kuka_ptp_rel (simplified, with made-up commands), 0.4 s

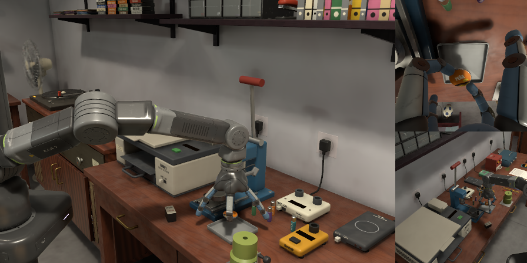R joints 8 62 46 61 138 -72 -56, 632 162 50, 1 0 -100, 0 -100 0, 37, tips 0 -27 132, 102 0 139, 0 26 132, -95 0 143. Camera 685 -825 617, -14 94 -30, 99 15 -1

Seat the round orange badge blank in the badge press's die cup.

PTP_REL {A1 -2.32, A2 -1.72, A3 -1.28, A4 -0.71, A5 2.30, A6 -1.45, A7 15.02}
GRIP(22.2)
SET_index({index_x -2.9, index_y 0.0, index_z 1.2})
